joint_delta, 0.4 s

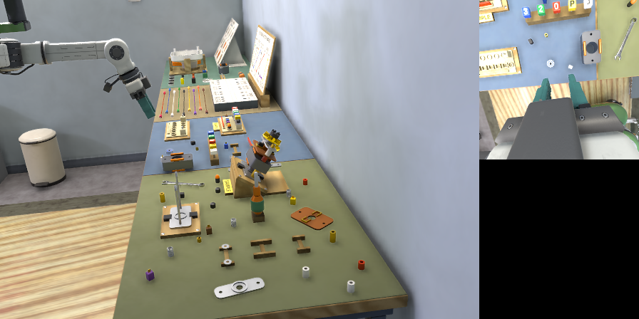R joints -96 82 93 90 -84 -67 6, 737 371 171, 34 0 -94, 0 -100 0, 38. Torso joints 436. Base. Camera 810 -1101 608, 14 91 -40, 98 -17 -6

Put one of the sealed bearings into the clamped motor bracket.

R538403513375544599589500 T499
